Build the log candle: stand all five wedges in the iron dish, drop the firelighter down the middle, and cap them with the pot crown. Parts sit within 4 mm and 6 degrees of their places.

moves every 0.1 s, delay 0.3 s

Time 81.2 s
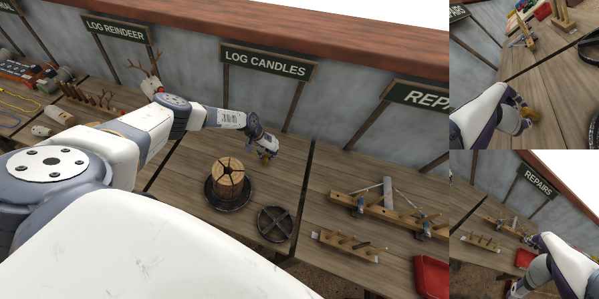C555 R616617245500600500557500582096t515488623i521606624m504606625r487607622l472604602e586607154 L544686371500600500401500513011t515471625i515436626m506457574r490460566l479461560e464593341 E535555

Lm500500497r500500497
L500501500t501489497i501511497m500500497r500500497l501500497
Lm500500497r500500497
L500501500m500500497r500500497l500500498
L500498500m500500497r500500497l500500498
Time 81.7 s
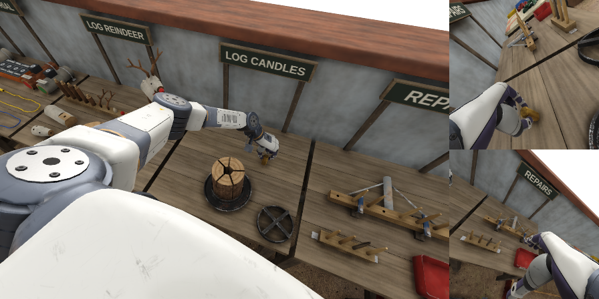C555 R616617245500600500557500582096t515488623i521606624m504606625r487607622l472604602e586607153 L544686371500600500401500513009t515470624i516437626m506456571r490460563l479461557e464593341 E535555

L498484499500501500500
L495467497500504500500m500500497r500499498l500499498
L486453491500512500500e470466518
L477447483500520500500e465464516
L472445479500524500500m500499498r499499499l500499499e462465512
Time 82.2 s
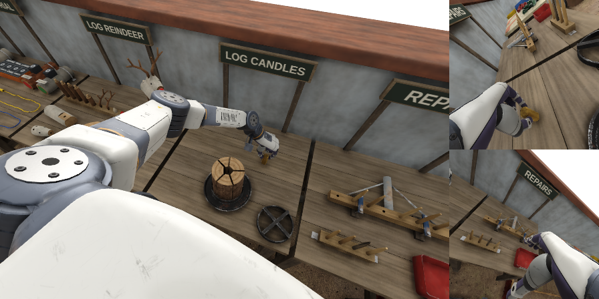C555 R616617245500600500557500582096t515488623i521606624m504606625r487607622l472604602e586607153 L543683371500600500401500514009t515470624i515437625m506456566r490460559l479461553e463591341 E535555

L470444477499526500500e464468508
L469446476499527500500e467471505
L467448475499528500500r500499499l500499499e468474502
L462457471499529501500e469478499
L457466467499530501500e470481497
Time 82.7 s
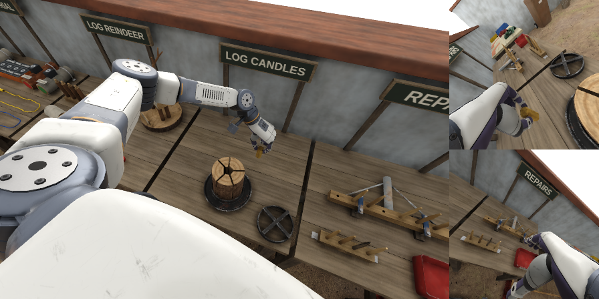C555 R616617245500600500557500582096t515488623i521606624m504606625r487607622l472604602e586608153 L532658362500600501412500547009t515470624i515437625m507455563r490459557l478459552e446575348 E535555

L452480464499529500500e469487494
L452493464499527500500e470492492
L459507470499523501500
L470514478499519501500
L484512488499511501500
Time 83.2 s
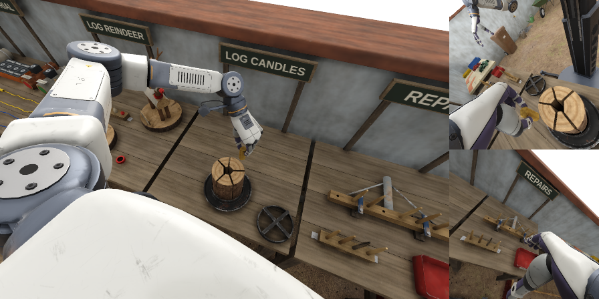C555 R616617245500600500557500582096t515488623i521606624m504606625r487607622l472604602e586607154 L512641347501600501443500582009t515470624i515437625m507455563r490458556l478458551e430564347 E535555

hold
L499501499
hold
hold
hold
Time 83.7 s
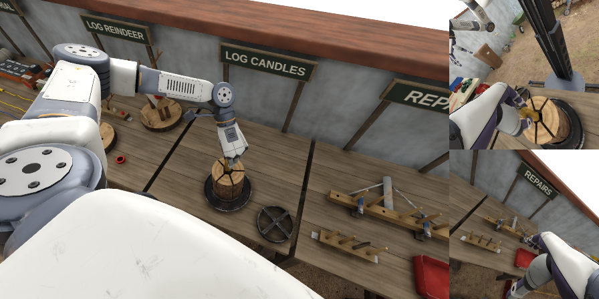C555 R616617245500600500557500582096t515488623i521606624m504606625r487607622l472604602e586607153 L502644339500600500461500592009t515470624i515437625m507455563r490458556l478458551e424565345 E535555

L501507499
L501513499
L501517499
L501517500
L500518499
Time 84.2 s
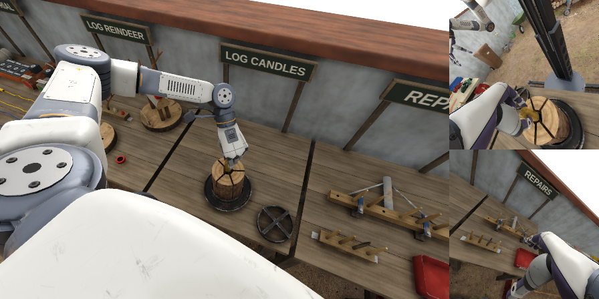C555 R616617245500600500557500582096t515488623i521606624m504606625r487607622l472604602e586607153 L502646339500600500461500592009t515470624i515437625m507455563r490458556l478458551e425565345 E535555

L500516500
L500510500
L500504500
hold
hold
